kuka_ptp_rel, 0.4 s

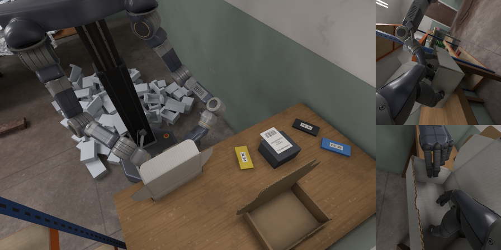R joints -4 30 -25 70 28 -64 -30, 535 31 857, 3 -2 -100, 58 81 0, 62, tips 15 10 124, 24 87 125, 6 87 125, -10 41 65, -21 39 59. L joints 50 26 -47 74 79 -76 -115, 523 164 882, 49 -30 -82, 10 95 -29, 14, tips 16 -34 123, 23 -64 125, 7 -61 126, -10 -43 57, -22 -41 52. Torso joints 651. Base. Camera 913 18 1643, -57 22 -79, 45 89 -8

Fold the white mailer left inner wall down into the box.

R: GRIP(64.5)
L: PTP_REL {A1 0.17, A2 0.17, A3 0.10, A4 0.74, A5 -0.07, A6 -0.44, A7 0.75}
L: GRIP(0.5)
L: SET_thumb({thumb_x -0.4, thumb_y -2.1, thumb_z -1.9})
L: SET_index({index_x 0.1, index_y 1.1, index_z -1.0})
L: SET_middle({middle_x -0.6, middle_y 1.0, middle_z -1.0})
